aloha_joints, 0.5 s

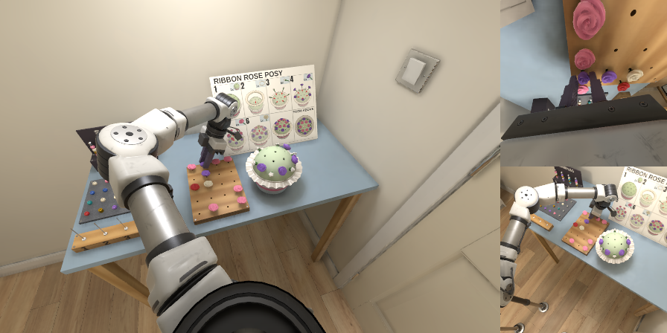R joints -42 101 110 75 87 98 28, 793 160 828, -24 40 -88, -85 -52 0, 22. Torso joints 584. Base. Camera 250 -1 1376, 69 -1 -72, -1 -100 0
[-0.729, 1.756, 1.926, 1.315, 1.523, 1.710, 0.490, 0.20, 0.584, 0.000, 0.000, 0.000]

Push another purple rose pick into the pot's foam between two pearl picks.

[-0.765, 1.792, 1.856, 1.348, 1.458, 1.723, 0.547, 0.17, 0.584, 0.000, 0.000, 0.000]
